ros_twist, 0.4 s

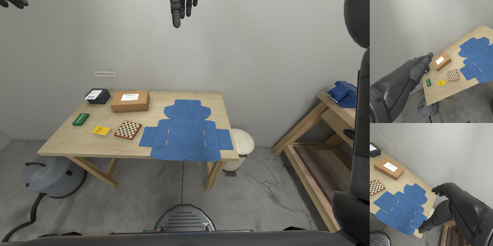R 436 11 1436, -1 0 -100, 100 0 -1, 96, tips 15 -12 123, 21 106 124, 4 106 125, -13 107 122, -28 104 102. L 352 351 1439, 0 0 -100, -100 0 0, 29, tips 59 -102 76, 26 -141 100, 4 -150 105, -17 -140 103, -39 -120 89. Base. Head -1 48. Camera 70 1 1481, 67 -1 -74, -2 -100 0

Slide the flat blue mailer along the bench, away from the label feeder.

right_twist: {linear: {x: 0.000, y: 0.000, z: 0.000}, angular: {x: 0.00, y: 0.00, z: 0.00}}
right_gripper: {position: 0.082}
right_thumb: {thumb_x: 0.125, thumb_y: 0.112, thumb_z: -0.018}
right_index: {index_x: 0.006, index_y: 0.051, index_z: -0.029}
right_middle: {middle_x: 0.000, middle_y: 0.046, middle_z: -0.011}
right_ring: {ring_x: -0.002, ring_y: 0.025, ring_z: -0.009}
right_little: {little_x: -0.004, little_y: 0.006, little_z: -0.005}
left_twist: {linear: {x: 0.000, y: 0.000, z: 0.000}, angular: {x: 0.00, y: 0.00, z: 0.00}}
left_gripper: {position: 0.029}
left_thumb: {thumb_x: -0.004, thumb_y: -0.001, thumb_z: 0.000}
left_index: {index_x: 0.000, index_y: 0.000, index_z: 0.000}
left_middle: {middle_x: 0.000, middle_y: 0.000, middle_z: 0.000}
left_ring: {ring_x: 0.000, ring_y: -0.005, ring_z: -0.005}
left_little: {little_x: 0.000, little_y: 0.000, little_z: 0.000}
cmd_vel: {linear: {x: 0.000, y: 0.000}, angular: {z: 0.000}}
head: {pan: 0.00, tilt: 0.00}
